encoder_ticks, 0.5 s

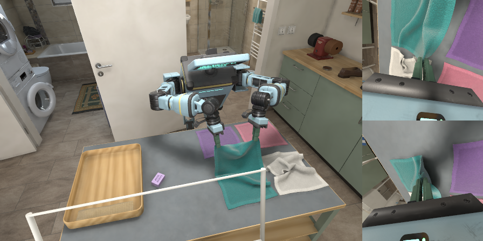R joints 138 25 -91 79 -88 81 -37, 645 -111 172, 33 13 -94, -94 -1 -33, 5. L joints 134 23 -86 79 88 -85 -35, 641 92 170, 32 -13 -94, -95 0 -32, 5. Torso joints 338. Base. Camera 1370 -410 910, -79 13 -60, 19 98 -4
3618,2337,1007,2950,1046,2967,1628,5,3575,2310,1073,2944,3049,1086,1654,5,338,0,0,2048

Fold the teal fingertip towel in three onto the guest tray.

3699,2343,990,2989,1001,2958,1668,7,3639,2316,1081,2982,2986,1078,1685,7,336,0,0,2048
